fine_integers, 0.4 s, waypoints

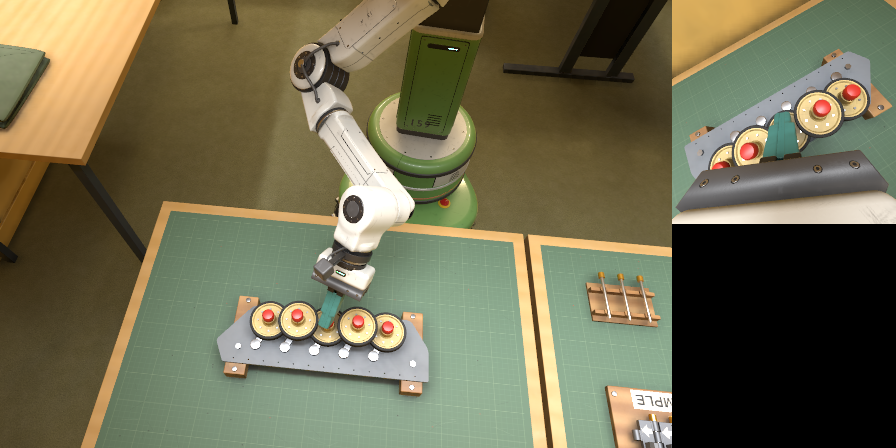R 866 -153 102, 63 -18 -76, -27 -96 0, 0. Base. Camera 1162 -89 949, -50 -9 -86, -20 98 1
86623,-15292,10215,28350,-3953,10492,0,0,0,0

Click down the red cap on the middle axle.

86583,-15279,9237,28444,-3983,10207,0,9,3,-1
